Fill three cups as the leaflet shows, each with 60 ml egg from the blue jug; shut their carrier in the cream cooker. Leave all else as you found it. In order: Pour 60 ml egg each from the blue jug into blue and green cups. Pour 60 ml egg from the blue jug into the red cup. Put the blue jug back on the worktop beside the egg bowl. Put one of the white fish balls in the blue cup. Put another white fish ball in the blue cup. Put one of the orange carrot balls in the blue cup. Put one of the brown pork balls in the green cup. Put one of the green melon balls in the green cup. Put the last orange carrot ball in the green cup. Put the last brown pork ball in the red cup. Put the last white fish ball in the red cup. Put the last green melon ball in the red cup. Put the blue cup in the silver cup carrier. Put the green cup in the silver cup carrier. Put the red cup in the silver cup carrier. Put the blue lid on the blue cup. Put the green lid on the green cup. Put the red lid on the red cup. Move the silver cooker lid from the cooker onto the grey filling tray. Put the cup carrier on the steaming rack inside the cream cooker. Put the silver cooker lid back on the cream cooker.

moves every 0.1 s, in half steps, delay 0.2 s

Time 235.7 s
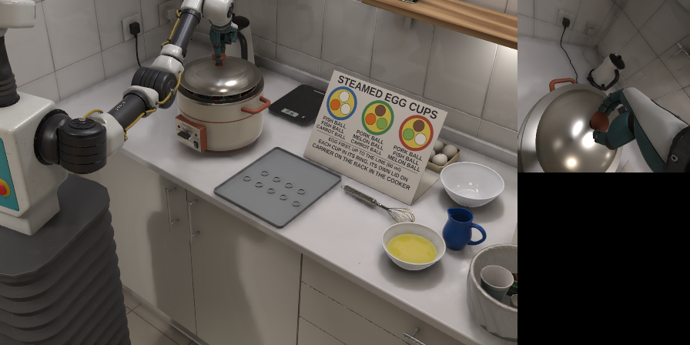C537 R474741722500600500505500600037t515520625i524572625m506572626r490543556l478542551e436720635

R498506498
R496508498
R496506498
R496504498500498500500
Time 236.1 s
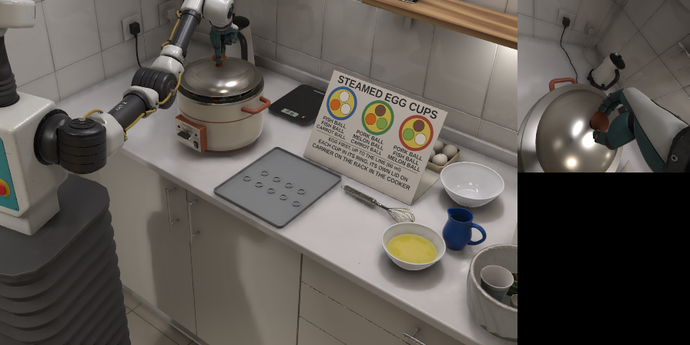C537 R474742723500600500505500600037t515520625i524572625m506572626r490543556l478542551e436721635

R496504498
R496506496
R496506498
R496504498
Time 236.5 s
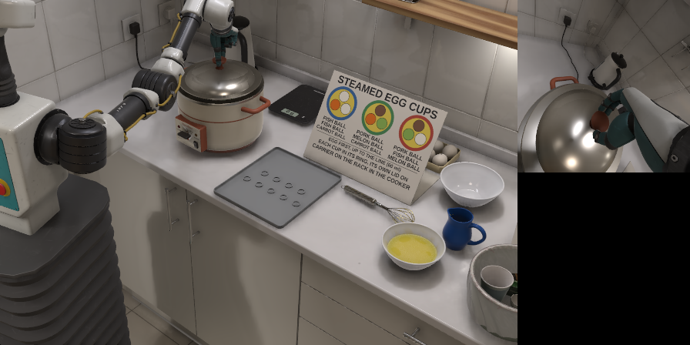C537 R474744723500600500504500600037t515520625i524572625m506572626r490543556l478542551e436722635

R496502498
R496500498i498489498m501490497
hold
hold
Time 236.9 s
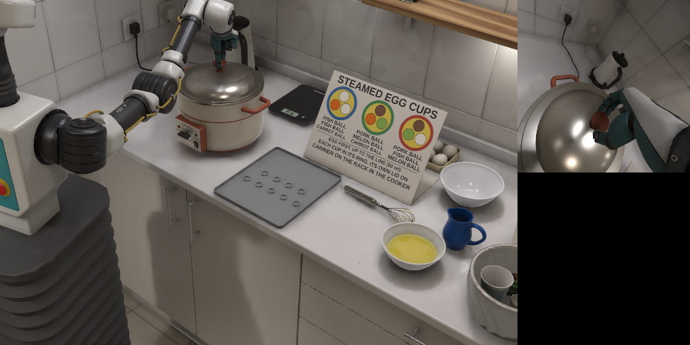C537 R474746723500600500504500600037t515520625i524572625m506572626r490543556l478542551e436724634

R496498498t501513497i499493498m500493498
Rt500503500i500498500m500498500
Rt500499500i500502500m500502500
Rt500497500i500504500m500504500
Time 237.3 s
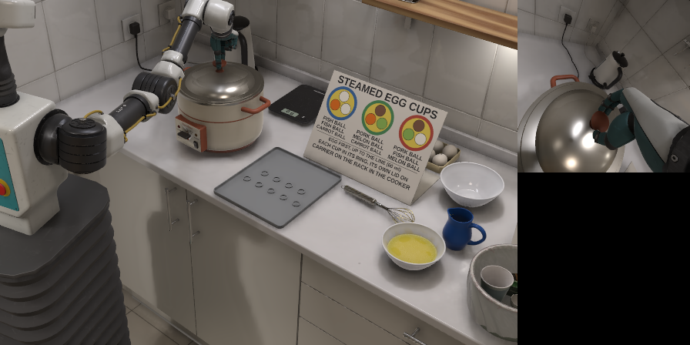C537 R474746723500600500504500600037t515520624i524572626m507572626r490543556l478542551e436724634

Rt500494500i500507500m500506500r500499501l500500501
Rt500492500i500508500m499508500r500498504l500498504
Rt500495500i500505500m499505500r500499503l501497504
Rt500499500r500498506l501499503
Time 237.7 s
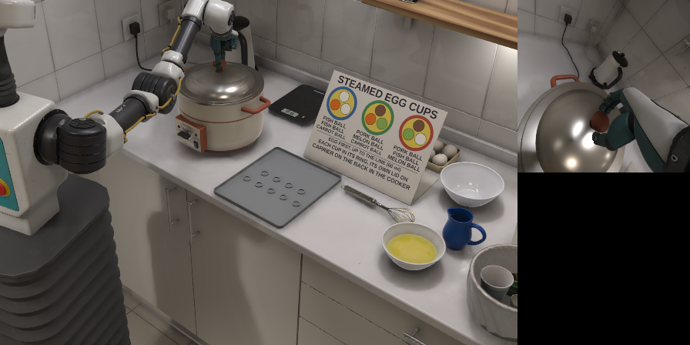C537 R474746722500600500504500600046t515516625i524577626m507577626r490543556l478542551e436724634

R496490498r500500504l500500502
R496470498r500500504l500500502
R491450491r500500502
R478440472r500500502l500500502
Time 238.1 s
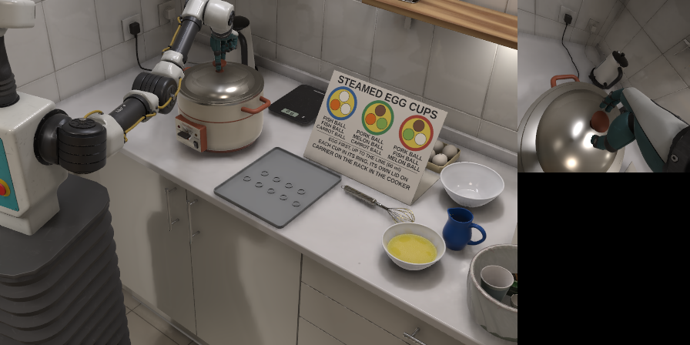C537 R474746723500600500504500600055t515512625i524582626m506582626r490541562l478540555e436724635

R463442453r500500502
R452454439l501500502
R450468438r500499501l501500501
R459478449
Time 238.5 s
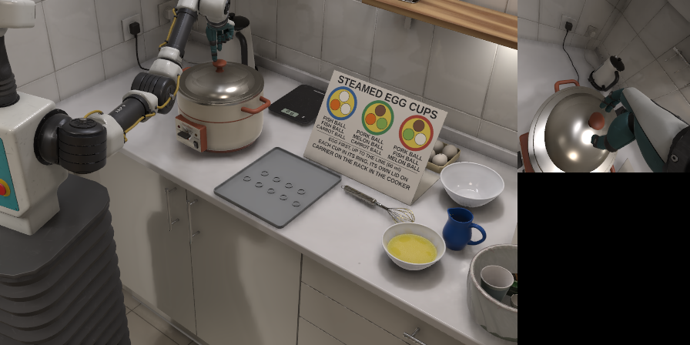C537 R470735717500600500505499600054t515512625i524582626m506582626r490541565l478540558e435726635

R472484464l500499501
R483492481
hold
hold
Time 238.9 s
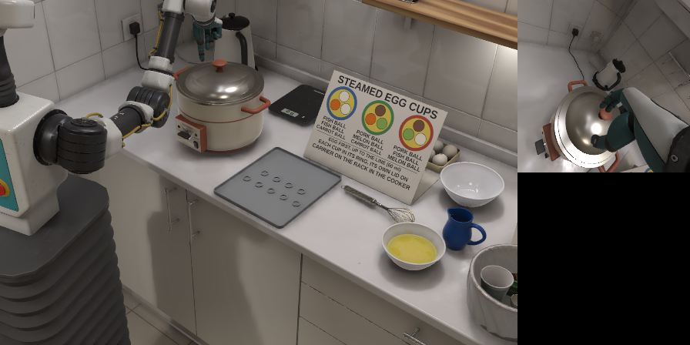C537 R463730707500600501505499600054t515512625i524582626m506582626r490540566l479539559e431735634

hold
hold
hold
hold
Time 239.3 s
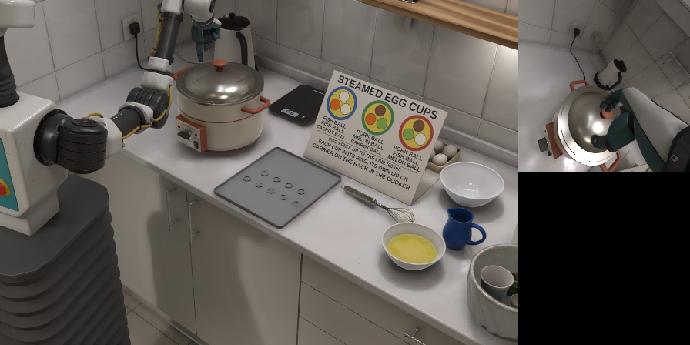C537 R462730706500600500505500600054t515512625i524582626m506582626r490540566l478539560e431735634

hold
hold
hold
hold
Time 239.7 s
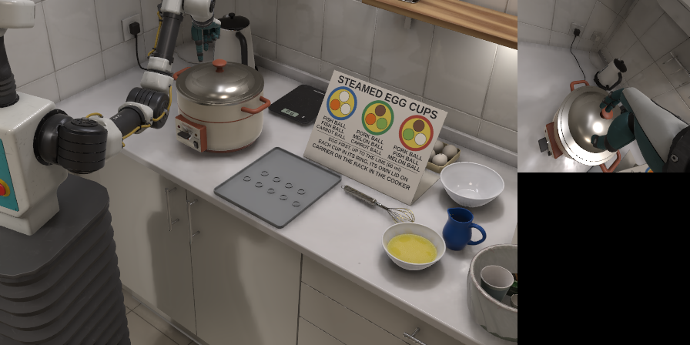C537 R462730706500600500504500600054t515512625i524582626m506582626r490540566l478539560e431735634

hold
hold
hold
hold
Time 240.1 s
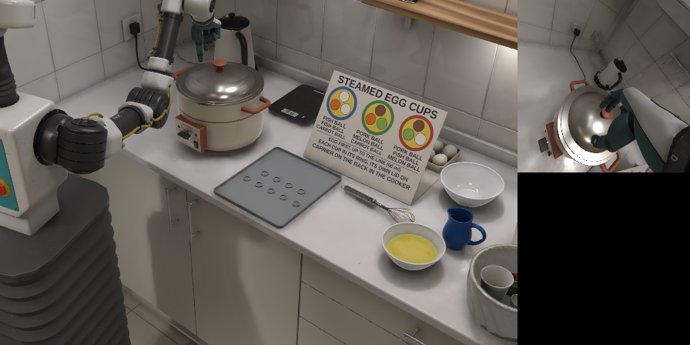C537 R462730706500600500504500600054t515512625i524582626m506582626r490540566l478539560e431735634

hold
hold
hold
hold
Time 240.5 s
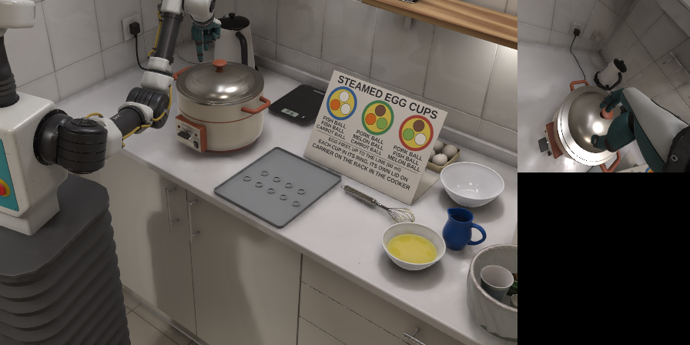C537 R462730706500600500504500600054t515512625i524582626m506582626r490540566l478539560e431735634

done
